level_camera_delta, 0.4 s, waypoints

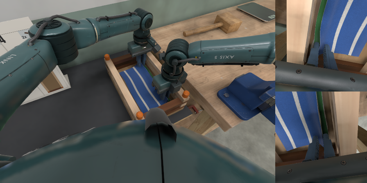R 108 451 301, 0 100 -1, 89 1 46, 12. L 17 452 489, 0 100 0, -89 0 -46, 12. Base. Head 7 54. Camera 503, 0 81 58, 100 0 0

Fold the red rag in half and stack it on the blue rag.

R496475498501500500504 L497475498500500500504 B500500500 E500500
